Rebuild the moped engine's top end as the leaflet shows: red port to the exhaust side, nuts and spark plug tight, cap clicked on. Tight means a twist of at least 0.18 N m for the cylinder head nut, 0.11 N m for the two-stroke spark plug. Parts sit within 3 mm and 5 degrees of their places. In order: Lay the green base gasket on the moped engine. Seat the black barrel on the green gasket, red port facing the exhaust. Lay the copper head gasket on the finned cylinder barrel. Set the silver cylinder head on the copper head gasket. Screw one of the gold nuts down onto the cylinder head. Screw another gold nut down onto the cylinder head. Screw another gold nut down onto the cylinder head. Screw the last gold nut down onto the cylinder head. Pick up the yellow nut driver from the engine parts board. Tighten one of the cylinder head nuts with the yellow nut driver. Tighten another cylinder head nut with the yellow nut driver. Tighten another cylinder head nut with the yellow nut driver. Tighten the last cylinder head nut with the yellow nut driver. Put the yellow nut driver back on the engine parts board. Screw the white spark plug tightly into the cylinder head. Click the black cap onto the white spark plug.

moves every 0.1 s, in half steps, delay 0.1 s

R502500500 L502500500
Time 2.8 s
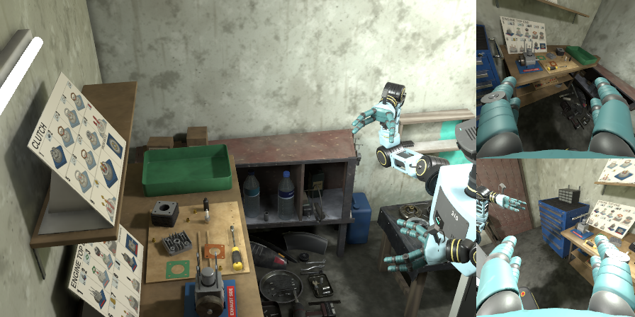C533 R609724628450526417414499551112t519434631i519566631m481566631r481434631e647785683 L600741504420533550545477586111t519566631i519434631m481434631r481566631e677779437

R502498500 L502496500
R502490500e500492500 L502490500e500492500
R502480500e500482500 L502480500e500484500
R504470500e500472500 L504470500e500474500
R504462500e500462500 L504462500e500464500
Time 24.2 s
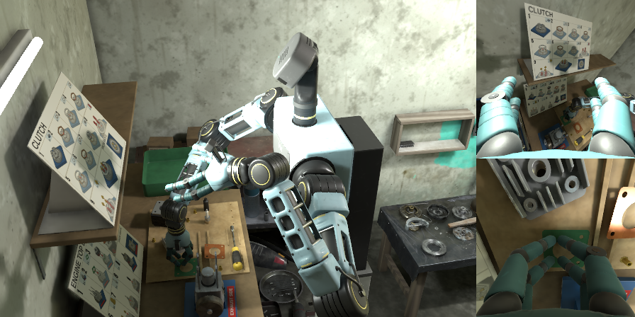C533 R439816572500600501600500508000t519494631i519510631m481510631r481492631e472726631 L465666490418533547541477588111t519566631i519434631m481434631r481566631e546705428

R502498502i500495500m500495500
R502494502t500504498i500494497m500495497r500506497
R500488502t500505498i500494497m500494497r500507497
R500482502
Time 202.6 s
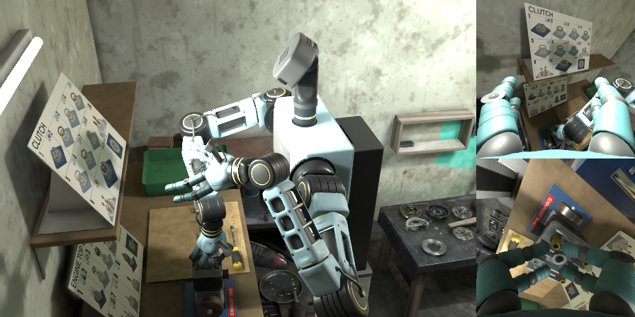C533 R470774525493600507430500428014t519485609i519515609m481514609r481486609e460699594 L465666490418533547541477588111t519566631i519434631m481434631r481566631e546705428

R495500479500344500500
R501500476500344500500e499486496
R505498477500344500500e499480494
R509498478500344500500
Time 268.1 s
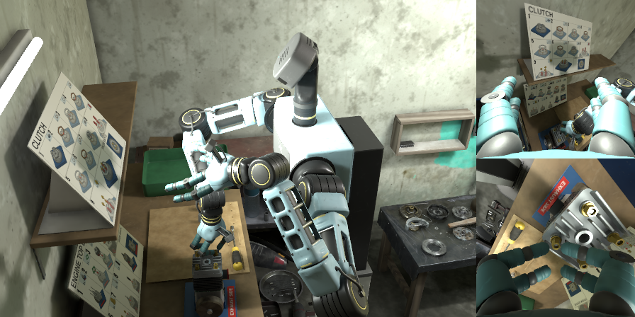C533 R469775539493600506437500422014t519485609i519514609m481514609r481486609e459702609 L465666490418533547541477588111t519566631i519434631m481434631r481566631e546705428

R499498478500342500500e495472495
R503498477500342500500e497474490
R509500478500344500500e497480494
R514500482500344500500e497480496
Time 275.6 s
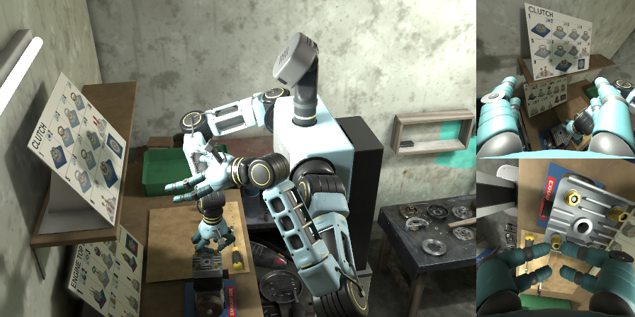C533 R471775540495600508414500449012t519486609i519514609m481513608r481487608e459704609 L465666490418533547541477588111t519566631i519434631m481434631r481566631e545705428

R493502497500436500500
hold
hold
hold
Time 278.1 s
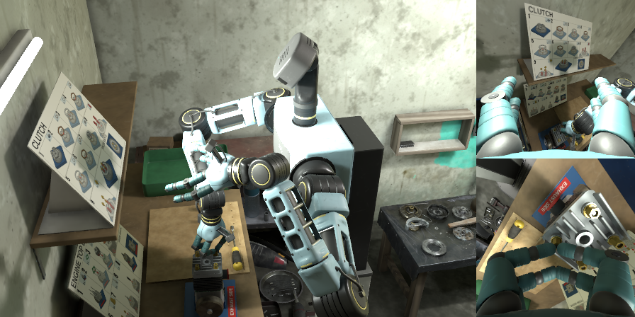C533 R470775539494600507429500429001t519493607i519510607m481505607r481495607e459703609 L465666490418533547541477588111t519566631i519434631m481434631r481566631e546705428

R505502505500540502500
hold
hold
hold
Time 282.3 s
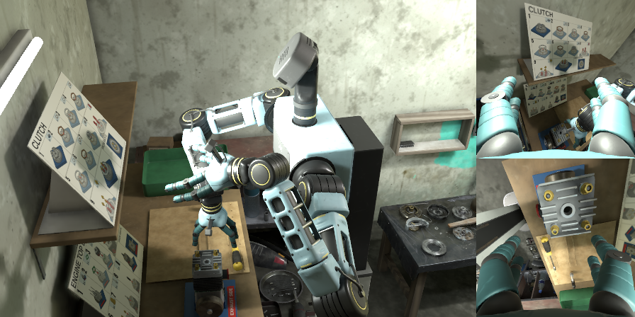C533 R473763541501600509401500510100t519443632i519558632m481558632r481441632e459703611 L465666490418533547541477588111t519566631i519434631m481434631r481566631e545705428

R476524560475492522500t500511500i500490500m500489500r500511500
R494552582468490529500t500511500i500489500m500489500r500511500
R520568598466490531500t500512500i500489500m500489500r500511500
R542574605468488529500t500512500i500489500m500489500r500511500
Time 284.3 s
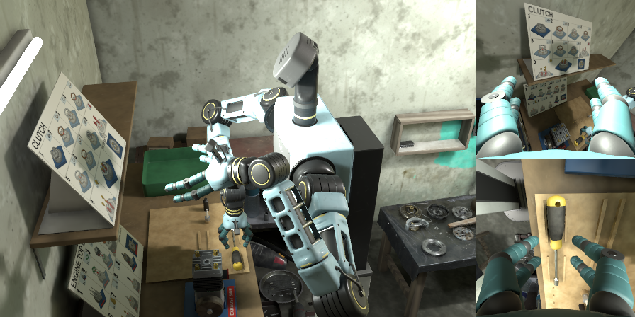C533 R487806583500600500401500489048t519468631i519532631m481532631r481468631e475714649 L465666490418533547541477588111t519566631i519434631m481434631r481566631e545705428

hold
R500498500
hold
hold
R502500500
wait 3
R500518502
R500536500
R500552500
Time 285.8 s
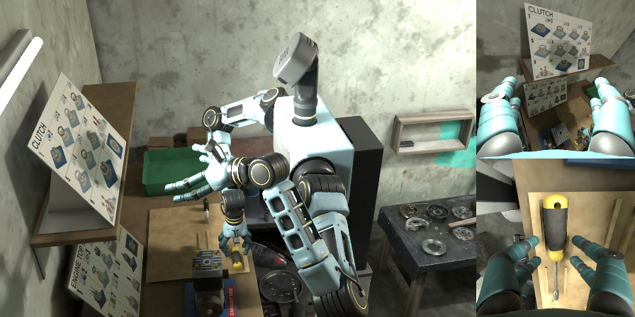C533 R487817582500600500401500489048t519468631i519532631m481532631r481468631e476720645 L465666490418533547541477588111t519566631i519434631m481434631r481566631e546705428

Re497504492
hold
hold
hold
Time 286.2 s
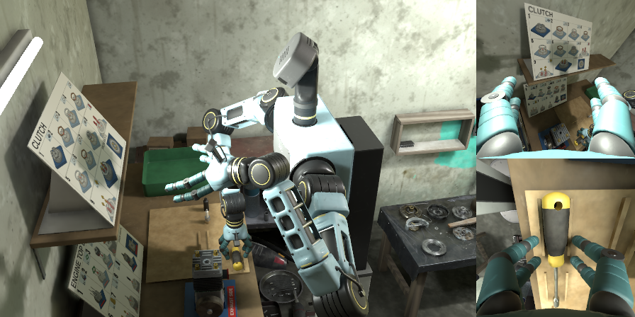C533 R487819582500600500401499489048t519468631i519532631m481532631r481468631e476721644 L465666490418533547541477588111t519566631i519434631m481434631r481566631e546705428

hold
Rt500505500i500495500m500495500r500505500
hold
Rt500505500i500495500m500495500r500505500
Rt500505500i500495500m500495500r500505500
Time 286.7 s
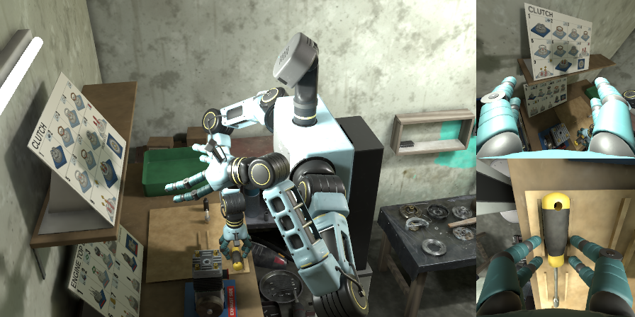C533 R487819582500600500401499489040t519472631i519528631m481528631r481472631e475720644 L465666490418533547541477588111t519566631i519434631m481434631r481566631e546705428

Rt500505500i500495500m500495500r500505500
Rt500505500i500495500m500495500r500505500
Rt500505500i500495500m500495500r500505500
Rt500505500i500495500m500495500r500505500
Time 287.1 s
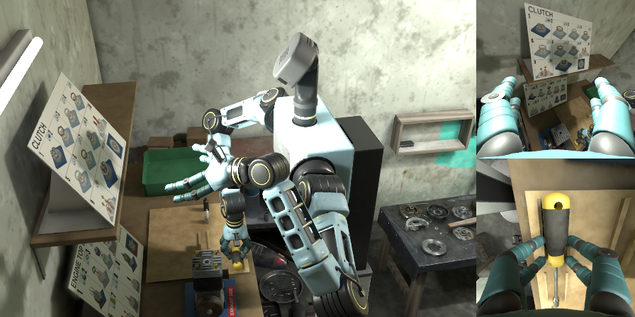C533 R487819582500600500401499489030t519478631i519523631m481523631r481477631e475720644 L465666490418533547541477588111t519566631i519434631m481434631r481566631e546705428

Rt500499500i500501500m500499500r500505500
Rt500510496i500484495m500484494r500515495
Rt500521491i500469486m500468485r500530486
Rt500529486i500458476m500458475r500541476
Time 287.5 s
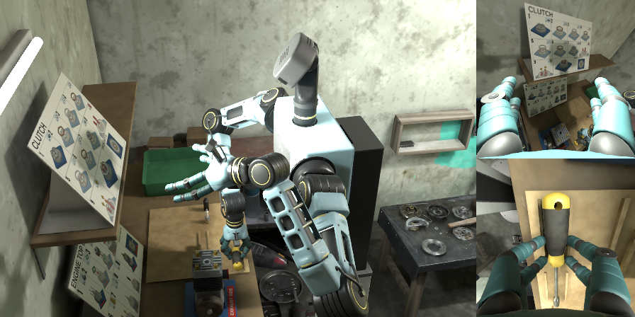C533 R487819582500600500401500489026t519481630i519523631m481522632r481478631e475720644 L465666490418533547541477588111t519566631i519434631m481434631r481566631e546705428

R500492500t500526487r500541475
R500478500
R500458500t500524488
R502438502
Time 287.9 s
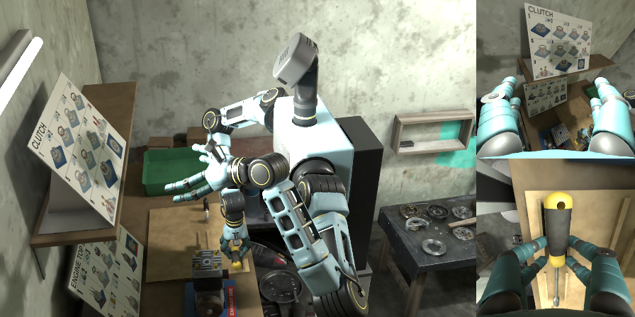C533 R487818582500600500401500489024t519482629i519523631m481522632r481478631e475720644 L465666490418533547541477588111t519566631i519434631m481434631r481566631e546705428

R502440502
R502458500i500457475m500467480
hold
Rt499525488i500459475r500537478
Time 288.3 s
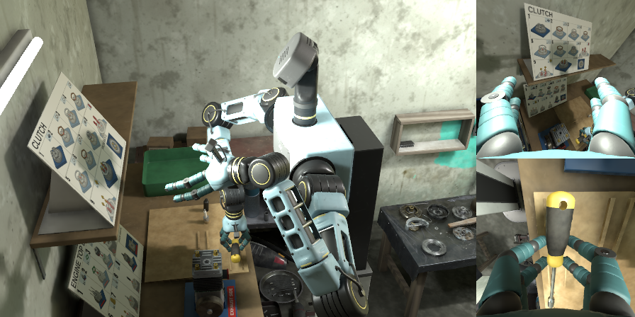C533 R487809582500600499401499489024t519482629i519522631m481517630r481481630e475716648 L465666490418532547541477588111t519566631i519434631m481434631r481566631e546705428

hold
hold
hold
hold
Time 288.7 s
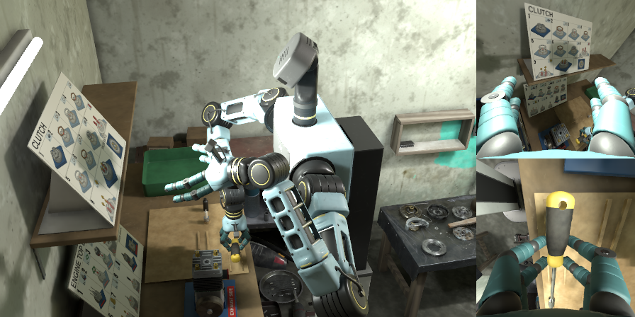C533 R487809582500600499401500489024t519482629i519522631m481517630r481481630e475716648 L465666490418533547541477588111t519566631i519434631m481434631r481566631e546705428

hold
hold
R502494502e495492497 L502494502e500496500
R502480502e495478497 L502482502e500482500
R502462502e498462498 L502462502e500462500
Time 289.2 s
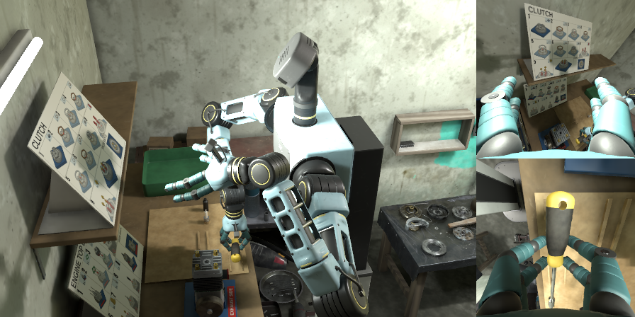C533 R487809582500600500401499489024t519482629i519522631m481517630r481481630e475716648 L465666490418533547541477588111t519566631i519434631m481434631r481566631e546705428

R502446502e500450500 L502446502e500446498
R502438502e500444502 L504436501e502436498
R502440502e500444500 L505438503e502438498
R500450502e499448496 L505450503e500452502
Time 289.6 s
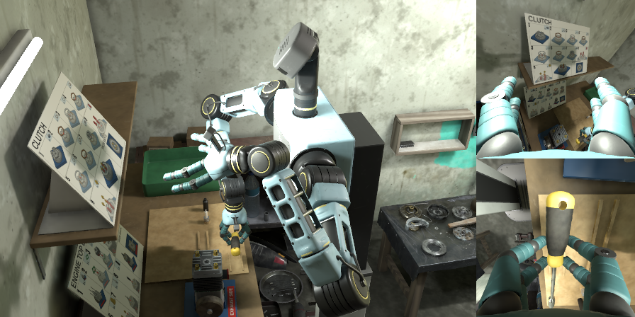C533 R487799582500600500401499489024t519482629i519522631m481517630r481481630e475706648 L465656490418533547541477588111t519566631i519434631m481434631r481566631e546695427

R500468502e499464494 L502468502e499472504
L502486502
Rm501467481r501536479
hold
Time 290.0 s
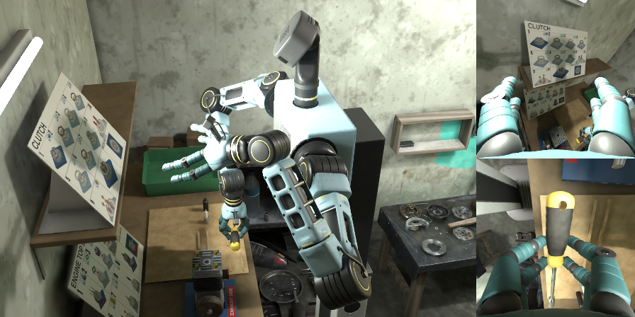C533 R487796582499600500401499489024t519482629i519522631m481517630r481481630e475702647 L465653490418533547541477588111t519566631i519434631m481434631r481566631e545692428

hold
R502470500494500501500
R502442498488498500500
R499406492474496500500
R498384484459492498500
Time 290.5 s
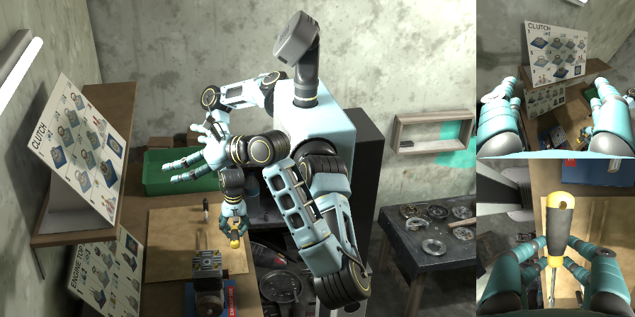C533 R487792582499600497401499489024t519482629i519522631m481517630r481481630e476700650 L465653490418533547541477588111t519566631i519434631m481434631r481566631e545692428

R493368469443490496500e562420590
R491360455432488494500
R489360437422486491500
R485364423414484490500i501459475m501468482r501536479
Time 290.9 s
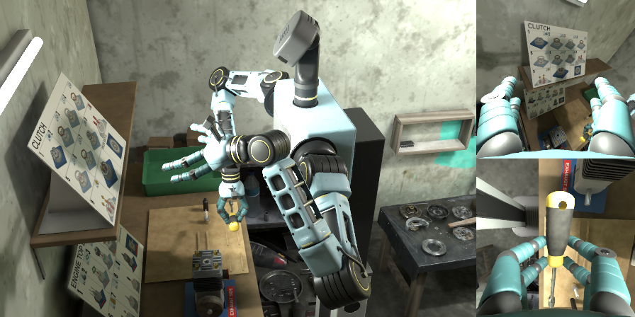C533 R486769576504594466401498484024t519482629i519522631m481517630r481481630e487686666 L465653490418532547541477588111t519566631i519434631m481434631r481566631e545692428

R481372410407484489500
R475378399405486487500
R470388391407488485500
R465396384411488485500
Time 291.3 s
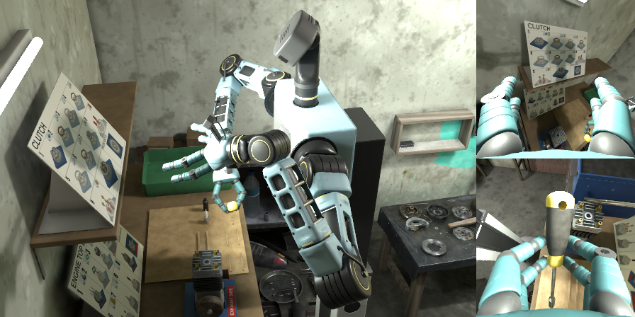C533 R485751563514571431403496476024t519482629i519522631m481517630r481482630e492682670 L465653490418533547541477588111t519566631i519434631m481434631r481566631e545692428

R464406378417490482500
R467416373423490483500e468622434
R472436377435492483500e479636422
R476460388447496485500t499525487i501459474m501468482r501535479e494636416
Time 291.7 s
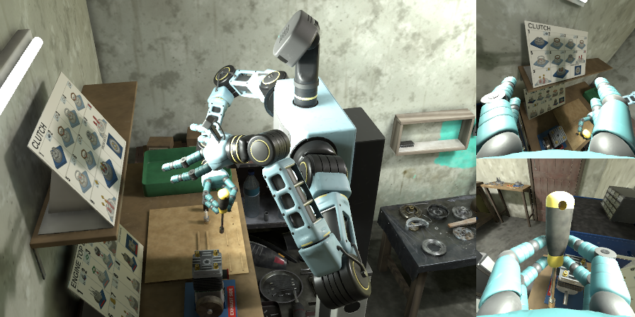C533 R479733541527527407405493470024t519482629i519522631m481517630r481482630e485699660 L465653490418533547541477588111t519566631i519434631m481434631r481566631e545692428

R482492420462498489500e510614428
R491518451475500494500e523588446
R497522478e522556469
R501516492e514530486
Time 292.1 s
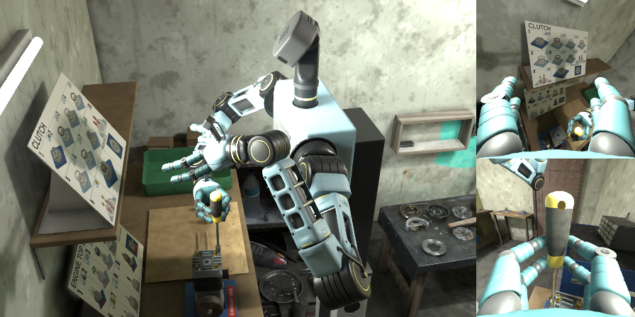C533 R476731528530507405405492469024t519481629i519521631m481517630r481482630e486712651 L465653490418533547541477588111t519566631i519434631m481434631r481566631e545692428

Ri501459474m501468482r501535479e505512495
Ri501459474m501468482r501535479
Ri501459474m501468482r501535479
Ri501459475m501468483r501535480
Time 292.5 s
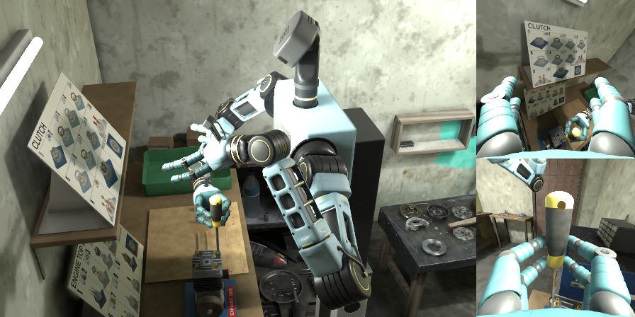C533 R476733527530504405405492470024t519481629i519521631m481517630r481482630e487716650 L465653490418533547541477588111t519566631i519434631m481434631r481566631e545692428

R497500492500496500500
R491504477500486500500e482516458
R487508469500482500500i501459475m501468483r501535480e478522447
R490510475i501459475m501468483r501535480
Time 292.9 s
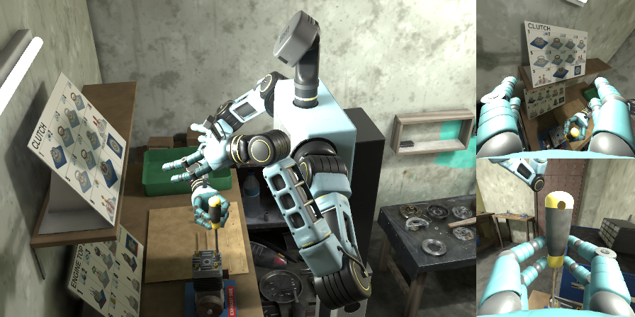C533 R475733525533504406406492466024t519481629i519521631m481517630r481482630e486716648 L465653490418533547541477588111t519566631i519434631m481434631r481566631e545692428

R496510488i501459474m501468482r501535480
R500506498500498500500i501459474m501468482r501535480
Ri501459475m501468483r501535480
Ri501459475m501468483r501535480
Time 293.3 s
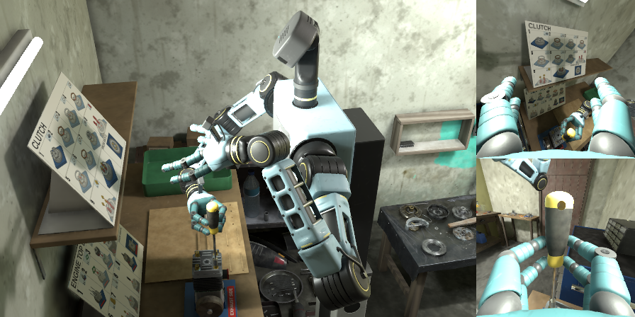C533 R474735522538504407408492462024t519481629i519521631m481517630r481482630e485719642 L465653490418533547541477588111t519566631i519434631m481434631r481566631e545692428

Rt499526487i501459475m501468483r501535480
R502498502i501459474m501468483r501535480
Ri501459474m501468483r501535480
Ri501459474m501468482r501535480
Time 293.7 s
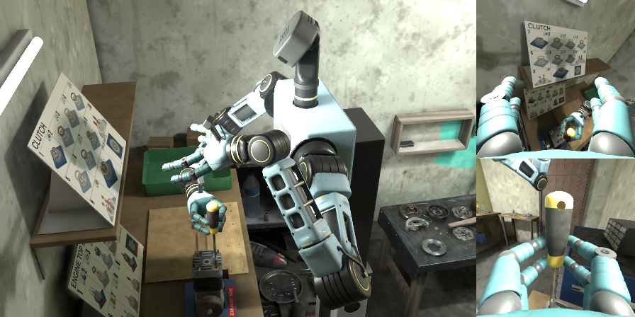C533 R474735523538504407408492462024t518481629i519521631m481517630r481482630e485719642 L465653490418533547541477588111t519566631i519434631m481434631r481566631e545692428

R502500502i501459474m501468482r501535480
R503506504i501459474m501468482r501535480
R503510504500502500500i501459474m501468482r501535480
R505510503500516500500i501459474m501468482r501535480
R504508501500528500500t500526486i501459474m501468482r501535480
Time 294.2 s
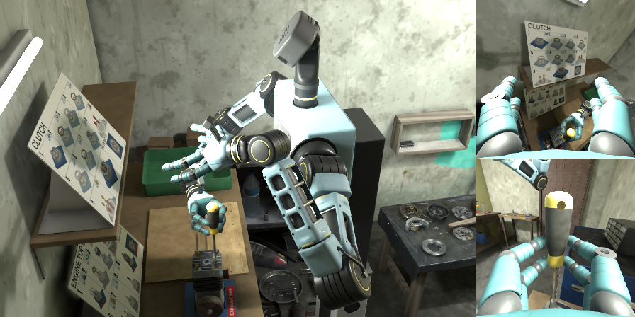C533 R474735523537504407408492462024t518481629i519521631m481517630r481482630e485719642 L465653490418533547541477588111t519566631i519434631m481434631r481566631e545692428

R505508503500528500500i501459474m501468482r501534480
R503506504i501459474m501468483r501534481
Rt499526487i501459474m501468483r501534481
Ri501459474m501468483r501534481
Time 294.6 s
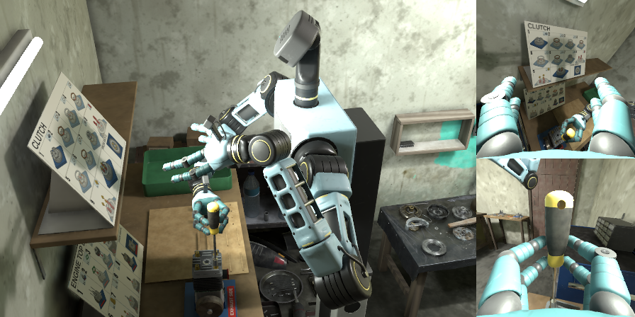C533 R475735523525503403404492474024t519482629i519521631m481517630r481482630e489720645 L466653490418532547541477588111t519566631i519434631m481434631r481566631e545692428

Ri501459474m501468483r501534481
Ri501459474m501468483r501534481
R502502502i501459474m501468483r501534481
R502496502i501459474m501468483r501534481
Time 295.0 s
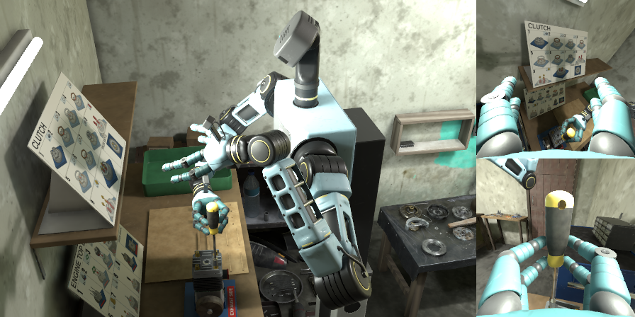C533 R474735523525503403403492475024t519482629i519521631m481517630r481482630e489720646 L465653490418533547541477588111t519566631i519434631m481434631r481566631e545692428

R502494502i501459474m501468483r501534481
Ri501459474m501468483r501534481
Ri501459474m501468483r501534481
R502496502i501459474m501468483r501534481
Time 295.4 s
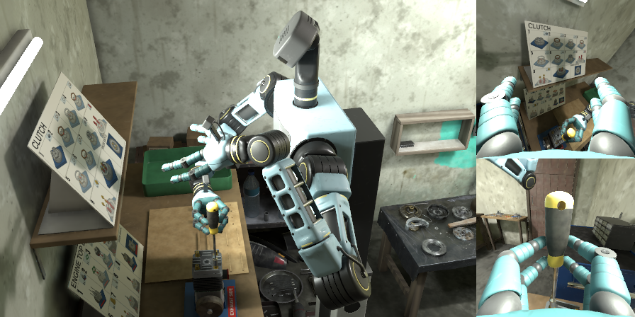C533 R474735522524504403403492475024t519482629i519521631m481517630r481482630e489720646 L465653490418533547541477588111t519566631i519434631m481434631r481566631e545692428

Ri501459474m501468483r501534481
Ri501459474m501468483r501534481
Ri501459474m501468483r501534481
R503500504i501459474m501468483r501534481
R503502504i501459474m501468483r501534481
R503506504i501459474m501468483r501534481
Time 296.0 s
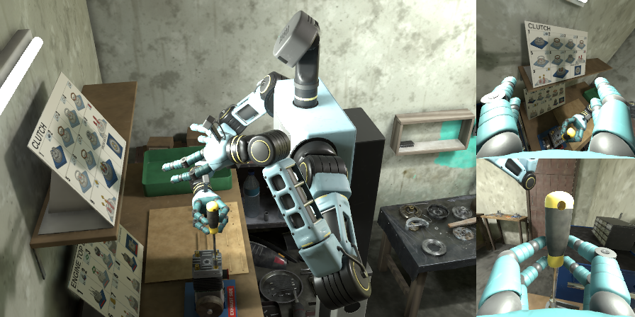C533 R474735523524504403403492475024t519482629i519521631m481517630r481482630e489720646 L465653490418533547541477588111t519566631i519434631m481434631r481566631e545692428

R503510504500498500500i501459474m501468483r501534481
R500510502500484500500i501459474m501468483r501534481
R498508502500472500500i501459474m501468483r501534481
R498506502500472500500i501459473m501468483r501534481
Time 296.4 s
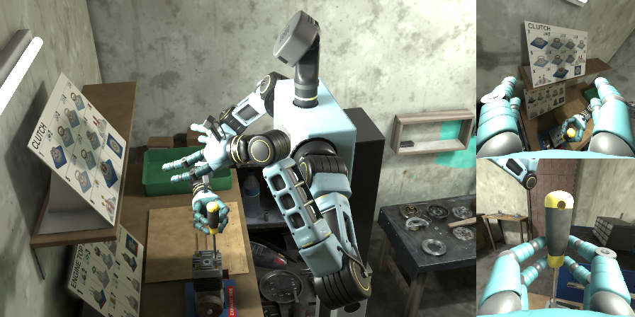C533 R474735523526503404404492474024t519482629i519521631m481517630r481482630e489720646 L466653490418533547541477588111t519566631i519434631m481434631r481566631e545692428

Ri501459473m501468483r501534481
Rt499526486i501459473m501468483r501534481
Ri501459473m502468483r501534481
Ri501459473m502468483r501534481
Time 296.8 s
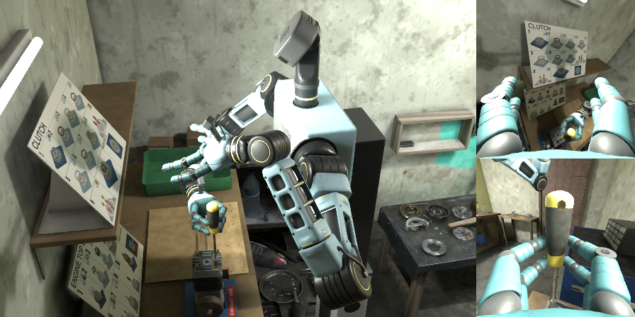C533 R474735523538503407408492462024t519482629i519521631m481517630r481482630e486720642 L465653490418533547541477588111t519566631i519434631m481434631r481566631e545692428

Ri501459473m502468483r501534481
R500504502i501459473m502468483r501534481
R500496500i501459473m502468483r501534481
R500494502i501459473m502468483r501534481
